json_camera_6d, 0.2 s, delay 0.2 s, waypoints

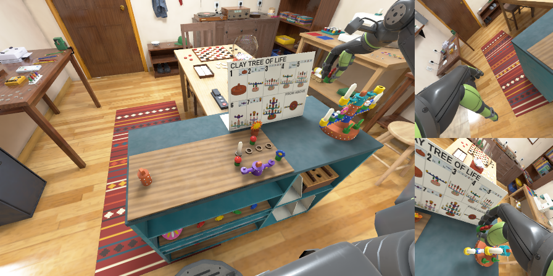R 431 -215 578, -1 70 71, -5 -71 70, 15, tips 16 32 124, 24 61 125, 6 62 126, -10 43 56, -22 42 51. L -487 92 288, -1 70 72, 30 68 -67, 96, tips 15 12 123, 21 -106 124, 4 -106 125, -13 -107 122, -28 -104 102. Base. Camera 534, 0 -71 -71
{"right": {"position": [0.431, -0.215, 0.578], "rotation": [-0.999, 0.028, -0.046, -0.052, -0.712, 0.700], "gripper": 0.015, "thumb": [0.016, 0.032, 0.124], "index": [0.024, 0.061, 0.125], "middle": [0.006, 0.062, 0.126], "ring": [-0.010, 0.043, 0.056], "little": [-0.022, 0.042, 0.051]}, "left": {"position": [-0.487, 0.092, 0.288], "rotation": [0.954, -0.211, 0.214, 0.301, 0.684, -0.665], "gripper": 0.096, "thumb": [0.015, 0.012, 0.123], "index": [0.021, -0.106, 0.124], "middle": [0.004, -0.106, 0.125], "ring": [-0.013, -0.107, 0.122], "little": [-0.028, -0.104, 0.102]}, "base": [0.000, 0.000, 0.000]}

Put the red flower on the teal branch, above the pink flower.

{"right": {"position": [0.541, -0.237, 0.567], "rotation": [-0.969, -0.180, 0.169, 0.247, -0.690, 0.680], "gripper": 0.000, "thumb": [0.016, 0.049, 0.119], "index": [0.023, 0.054, 0.123], "middle": [0.006, 0.052, 0.122], "ring": [-0.010, 0.044, 0.055], "little": [-0.021, 0.041, 0.051]}, "left": {"position": [-0.487, 0.092, 0.289], "rotation": [0.954, -0.213, 0.213, 0.301, 0.675, -0.674], "gripper": 0.096, "thumb": [0.015, 0.012, 0.123], "index": [0.021, -0.106, 0.124], "middle": [0.004, -0.106, 0.125], "ring": [-0.013, -0.107, 0.122], "little": [-0.028, -0.104, 0.102]}, "base": [0.000, 0.000, 0.000]}
